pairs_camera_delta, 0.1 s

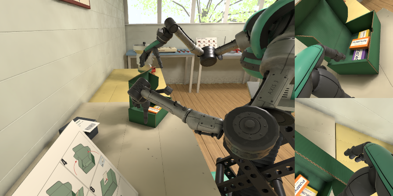R 21 -175 896, 4 92 39, -90 -13 41, 96, tips 15 -12 123, 21 106 124, 4 107 125, -13 107 122, -28 104 102. L -11 64 751, 4 80 60, 6 59 -80, 96, tips 16 10 124, 24 -99 126, 7 -103 126, -10 -40 66, -22 -39 60. Base. Camera 470, -1 -92 -40

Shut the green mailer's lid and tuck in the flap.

R: position x=-21 y=+13 z=-14 rotation rx=-0.3 ry=+0.9 rz=+0.9 thumb thumb_x=+0 thumb_y=+0 thumb_z=+0 index index_x=+0 index_y=+0 index_z=+0 middle middle_x=+0 middle_y=+0 middle_z=+0 ring ring_x=+0 ring_y=+0 ring_z=+0 little little_x=+0 little_y=+0 little_z=+0 | L: position x=-7 y=+6 z=+3 rotation rx=+3.4 ry=+8.2 rz=+3.5 grip=+1 thumb thumb_x=+0 thumb_y=+0 thumb_z=+0 index index_x=+0 index_y=-4 index_z=-2 middle middle_x=+0 middle_y=+0 middle_z=+0 ring ring_x=+0 ring_y=+0 ring_z=+0 little little_x=+0 little_y=+0 little_z=+0 | base forward=+0 left=+0 turn_left=+0.0
